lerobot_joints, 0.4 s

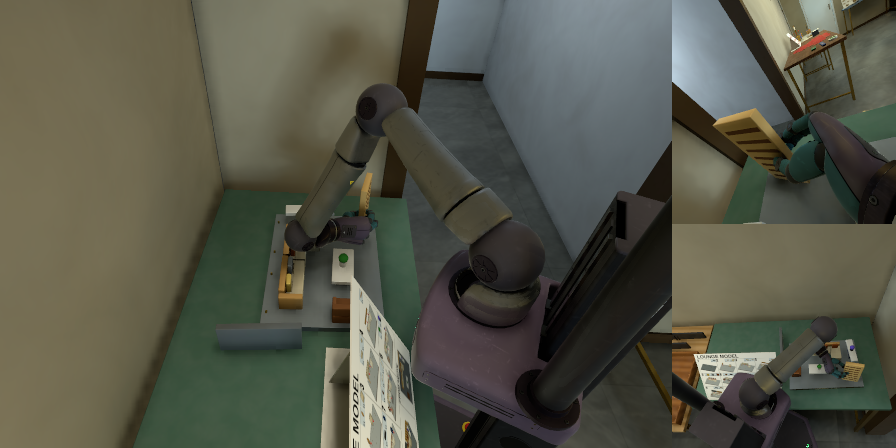R joints 27 72 25 95 96 -96 64, 417 -268 114, 20 -89 -41, -97 -22 0, 10, tips 15 34 124, 24 59 125, 5 59 125, -10 40 59, -21 39 53. Torso joints 794. Base. Camera 112 560 889, 31 -67 -68, -89 -45 4
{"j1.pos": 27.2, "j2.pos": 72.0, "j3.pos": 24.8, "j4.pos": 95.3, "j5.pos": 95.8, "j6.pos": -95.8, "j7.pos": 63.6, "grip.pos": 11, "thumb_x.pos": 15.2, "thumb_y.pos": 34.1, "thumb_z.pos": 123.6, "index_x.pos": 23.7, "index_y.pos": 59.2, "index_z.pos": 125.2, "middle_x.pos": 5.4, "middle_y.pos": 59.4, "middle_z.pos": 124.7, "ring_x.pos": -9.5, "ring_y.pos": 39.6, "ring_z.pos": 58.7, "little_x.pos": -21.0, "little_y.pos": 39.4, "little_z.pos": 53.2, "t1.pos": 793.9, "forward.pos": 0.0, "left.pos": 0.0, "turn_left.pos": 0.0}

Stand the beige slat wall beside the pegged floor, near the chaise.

{"j1.pos": 28.6, "j2.pos": 65.2, "j3.pos": 26.1, "j4.pos": 101.9, "j5.pos": 94.6, "j6.pos": -94.3, "j7.pos": 60.9, "grip.pos": 0, "thumb_x.pos": 18.4, "thumb_y.pos": 60.5, "thumb_z.pos": 111.8, "index_x.pos": 21.0, "index_y.pos": 44.1, "index_z.pos": 119.1, "middle_x.pos": 5.1, "middle_y.pos": 46.4, "middle_z.pos": 118.6, "ring_x.pos": -10.0, "ring_y.pos": 41.0, "ring_z.pos": 57.3, "little_x.pos": -21.0, "little_y.pos": 40.4, "little_z.pos": 52.0, "t1.pos": 794.0, "forward.pos": 0.1, "left.pos": -0.2, "turn_left.pos": 0.0}
